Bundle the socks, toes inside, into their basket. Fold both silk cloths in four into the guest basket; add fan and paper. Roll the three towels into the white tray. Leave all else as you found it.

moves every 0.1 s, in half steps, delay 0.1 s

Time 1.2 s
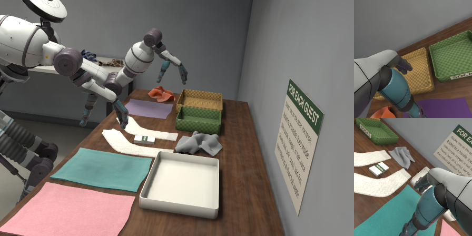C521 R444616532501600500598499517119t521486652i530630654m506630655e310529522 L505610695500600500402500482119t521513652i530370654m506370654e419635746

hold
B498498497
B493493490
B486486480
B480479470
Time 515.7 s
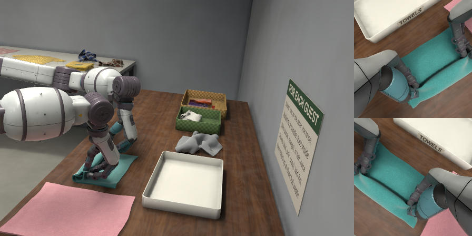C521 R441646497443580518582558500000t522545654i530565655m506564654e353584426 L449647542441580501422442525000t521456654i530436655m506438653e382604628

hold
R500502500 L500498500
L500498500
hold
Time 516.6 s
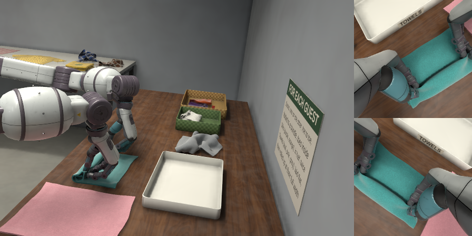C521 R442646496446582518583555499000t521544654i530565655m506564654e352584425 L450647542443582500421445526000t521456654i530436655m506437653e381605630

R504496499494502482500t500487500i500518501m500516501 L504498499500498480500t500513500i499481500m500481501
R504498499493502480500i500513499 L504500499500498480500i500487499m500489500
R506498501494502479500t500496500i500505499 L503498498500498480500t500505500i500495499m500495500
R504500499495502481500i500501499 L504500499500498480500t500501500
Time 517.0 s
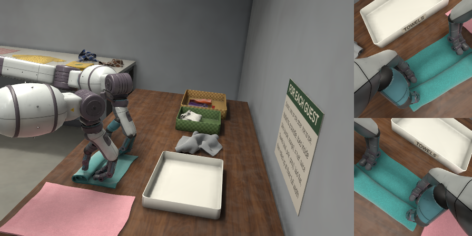C521 R443646496458590514590543496030t521533653i530583655m506583655e349581421 L451646541456590500413457524030t521467653i530416655m506417654e380604636

R504498499495500481500 L504500499500498480500i500501500
R503500500494500482500 L504500499498500481500
R504500502494500482500 L504498499498500481500
R506500501495502481500 L506498501500500480500
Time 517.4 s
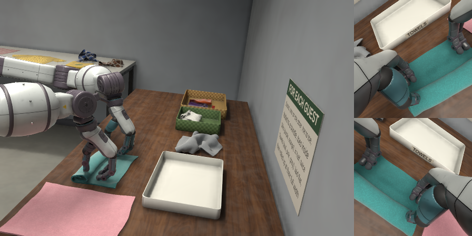C521 R444646496470595510595531494031t521533653i530584654m506583655e346580418 L453646541468595499408470524031t521468653i530417654m506417654e378605640

R504498499495502481500 L504500499500498480500
R504500499495502481500e487492487 L506500498500498480500e492498519
R504500499495500481500 L504502499500498480500
R506500501495500481500 L504500499499500483500
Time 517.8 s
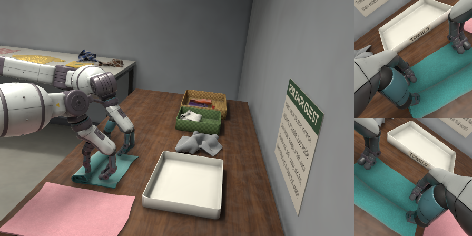C521 R446646496483598507598517492031t521533653i530584654m506583655e344579415 L454646541482598499404483523030t521468653i530417654m506417654e376605644

L502502499499500488500
L502500499
hold
hold
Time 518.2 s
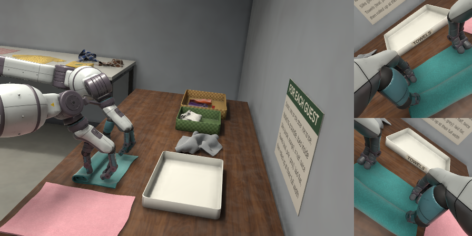C521 R447646496490599506599511492031t521533653i530584654m506583655e343580414 L455646541489599498403490523030t521468653i530417654m506417654e375606645

R500500500499500498500
R498498501t500499500i500501500m500501500 Lt500501500i500499500m500499500
R494494502497500492500 L496494501500500493500
R488488501496500485500 L491488502499500486500
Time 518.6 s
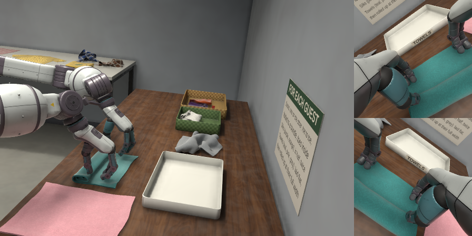C521 R447646496491599505599510491031t521532653i530584654m506584655e343580414 L455646541489599498403490523031t521468653i530417654m506416654e375606646

R486486501495500481500 L488484501500500480500
R482484503495500481500 L484486502500500480500
R469492506494500482500e483496481 L468492504500500480500
R452498509495500484500e476498475 L453498508499498483500e479506539
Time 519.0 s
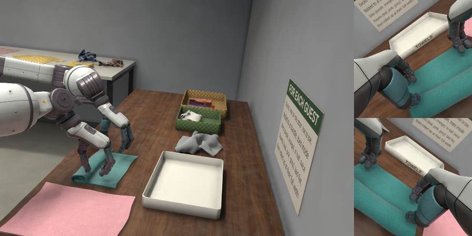C521 R444643496504600502600496491032t521532653i530584654m506584655e339579410 L453644541503600498403503523032t521469653i530416654m506416654e372608651

R440500511495500484500e474502472 L440500508499500483500e476506538
R442498509496500485500e475504477 L443498508501500484500e477504535
R458508507497500490500 L456510506501500489500
R480516503498500494500 L480514503500500493500
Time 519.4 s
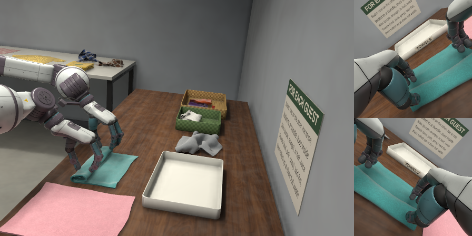C521 R433643498515599498598485491032t521532653i530584654m506584655e334580405 L442643543515599497404515522032t521469653i530416654m506416654e368609658

R491520502499500496500 L491520502499500496500
R491518502 L492520503
R493514500499500498500 L493516500
R497514500 L497512500
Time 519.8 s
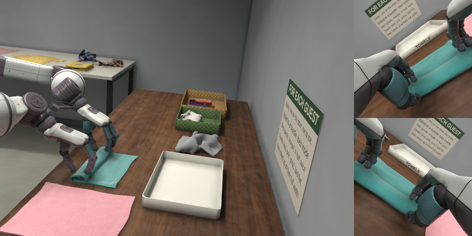C521 R431646498518598498598481491032t521532653i530584654m506584655e334583404 L440647543518598497404518522032t521469653i530416654m506416654e366611660

R500514500 L500512500
R501514502 L500514500
R500512500 L500514500
R500512500 L500512500
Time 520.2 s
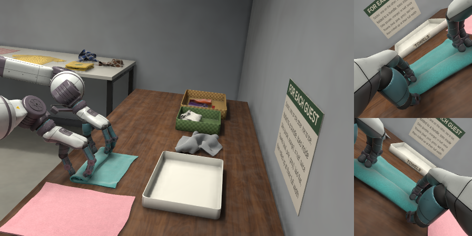C521 R431649498519598497598481491032t521532653i530584654m506584655e334584404 L440649543518598497404518522032t521469653i530416654m506416654e366612660

L500508500
hold
L500506500500500500500
Ri500499500
Rt500501500m500498500 Lt500498500m500501500
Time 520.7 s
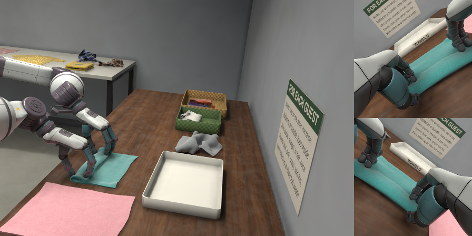C521 R431649498519598497598481491032t521532653i530584654m506584655e334585405 L439650543518598497404519522032t521468653i530416654m506415654e366613660

Rt500504500i500495500m500495500 Lt500495500i500504500m500505500
hold
Rt500504500i500495500m500494500 Li500504500m500505500
Rt500504500i500495500m500494500 Lt500496500i500505500m500505500
Rt500504500i500495500m500494500 Lt500496500i500505500m500505500
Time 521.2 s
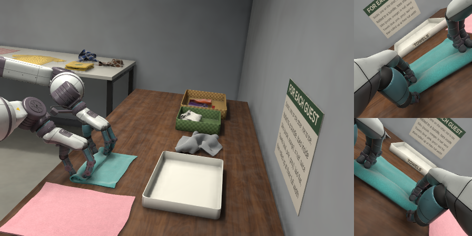C521 R431650498519598497598481491024t521535653i530580655m506579655e334585405 L439650543518598497404519522024t521464653i530419655m506420655e366613660

Rt500504500i500494500m500494499 Lt500496500i500505500m500505500
Rt500505500i500494500m500493499 L500506500500500500500t500495500i500506500m500506500
Rt500505500i500493500m500493499 Lt500495500i500506500m500506500
Rt499506499i500492499m500493499 Lt500494499i500507499m500506499
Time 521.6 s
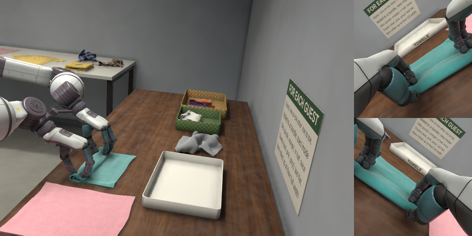C521 R431649498519598497598481491018t522538654i530576655m506575655e334585405 L439650543519598497404519522018t522462654i530422655m506423655e366613660

Rt499501499i500491499m500499499 Lt500498499i500509499m500502499
Rt499503499i500495499m500497499 Lt500495498i500506498m500503498
Rt500509498i500493498m500496498 Lt500490497i500508497m500505498
Rt500514497i500491496m500494498 Lt501485496i499510496m500506498
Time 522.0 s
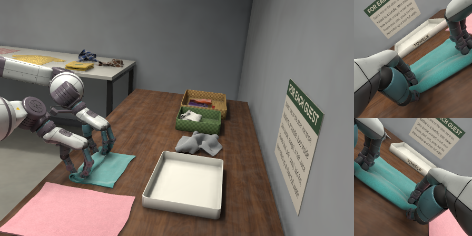C521 R431649498519598497598481491015t522538654i530572656m506573655e334585405 L439650543519598497404519522015t522461653i530426655m506426655e366613660

Rt500516496i499489496m500493498 Lt501484496
Rt500513496m500495498
Lm501505498
hold
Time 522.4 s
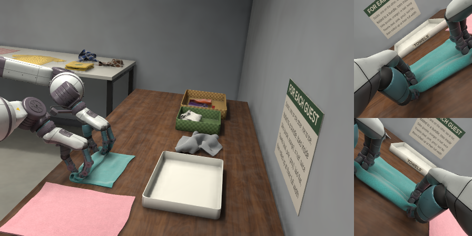C521 R431649499519598497598481492007t523543653i529570655m506570654e334585405 L439650543519598496404519522010t523458653i529427655m506427655e366613660

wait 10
R503500498500500507500 L506502501502500506500
R505494496501500512500e506480505 L507494502503500513500
R506490498502500516500 L508490501502500516500e514478489
R506488498502500516500 L507488500502500516500
